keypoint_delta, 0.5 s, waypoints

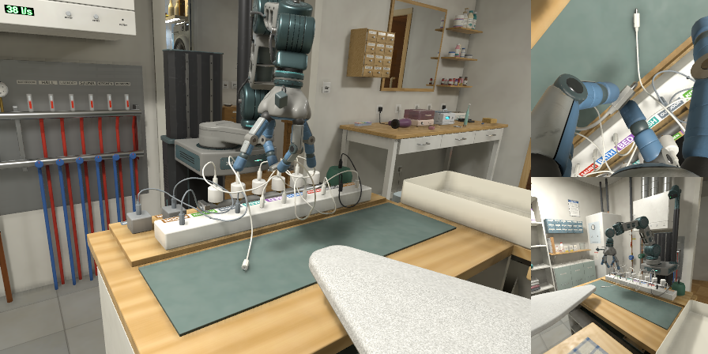R 34 181 735, -8 100 -5, -59 -1 81, 8, tips 0 -14 157, 98 0 156, 0 14 157, -98 0 155. Base. Camera 1180, 1 28 96, 100 -4 0

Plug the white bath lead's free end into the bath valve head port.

R640490575517501523520502503t500504498i500500500m500493497r499500500 B500500500
